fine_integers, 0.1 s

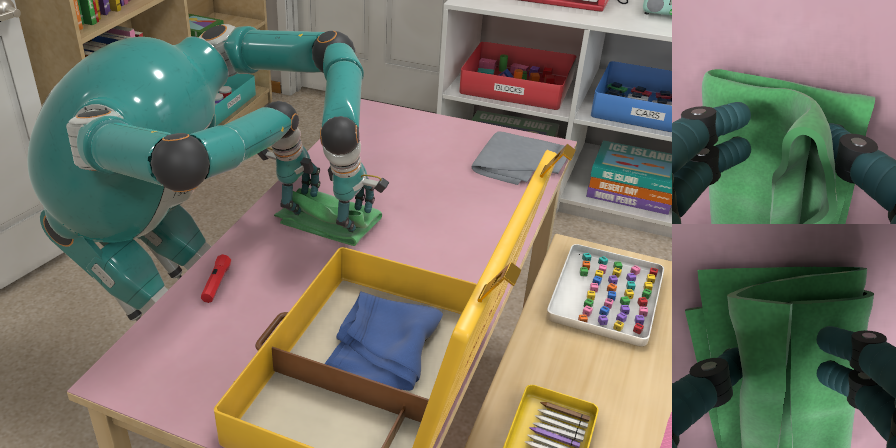R 421 -1 43, 3 29 -96, 7 95 29, 39, tips 0 -29 145, 12 27 146, -12 27 146. L 554 -14 45, 2 30 -95, -6 -95 -30, 39, tips 0 29 146, 12 -28 147, -12 -28 146. Base. Camera 1080 -1262 978, -34 74 -58, 91 41 -1
42150,-69,4343,1111,30855,4641,3906,0,-2882,14542,1151,2724,14626,-1152,2745,14643,55426,-1404,4471,-28362,962,-198,3929,0,2881,14565,1151,-2763,14667,-1152,-2753,14632,0,0,0

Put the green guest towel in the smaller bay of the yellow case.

42070,-711,4326,1128,31065,3685,3812,0,-2866,14536,1152,2704,14632,-1151,2771,14654,55354,-2042,4454,-28947,977,-194,3824,0,2866,14558,1152,-2726,14662,-1152,-2790,14646,-2,1,0
